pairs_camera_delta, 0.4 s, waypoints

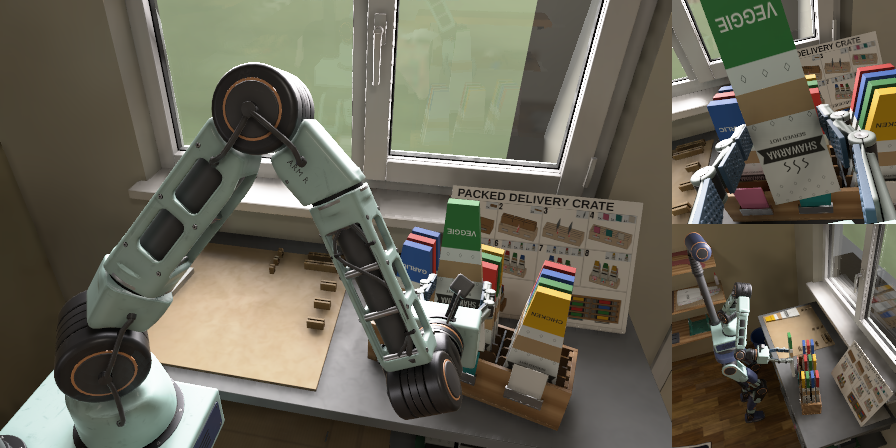R 199 106 813, 36 -27 89, 93 11 -34, 75. Base. Camera 846, -1 -84 -55

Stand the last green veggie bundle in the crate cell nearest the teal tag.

position x=+32 y=+7 z=+28 rotation rx=+2.3 ry=+3.3 rz=+7.6 grip=-3 | base forward=+0 left=+0 turn_left=+0.0
